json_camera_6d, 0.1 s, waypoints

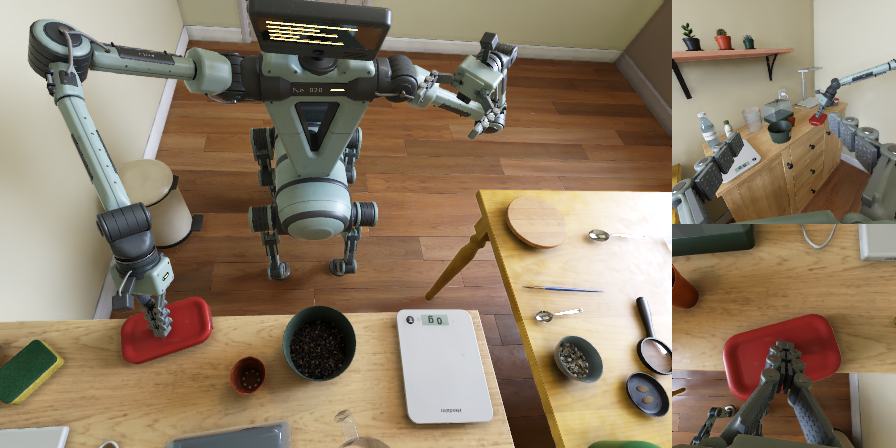R -343 202 695, -3 84 54, -99 -9 9, 0. L 208 -207 680, -61 68 -41, -79 -59 18, 116. Camera 762, 9 -53 -85
{"right": {"position": [-0.343, 0.202, 0.695], "rotation": [-0.130, 0.530, -0.838, -0.991, -0.094, 0.095], "gripper": 0.000}, "left": {"position": [0.208, -0.207, 0.680], "rotation": [0.122, -0.426, -0.897, -0.785, -0.594, 0.175], "gripper": 0.116}}

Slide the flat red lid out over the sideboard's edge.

{"right": {"position": [-0.345, 0.203, 0.701], "rotation": [-0.119, 0.539, -0.834, -0.992, -0.094, 0.081], "gripper": 0.000}, "left": {"position": [0.207, -0.206, 0.680], "rotation": [0.122, -0.425, -0.897, -0.785, -0.594, 0.175], "gripper": 0.116}}
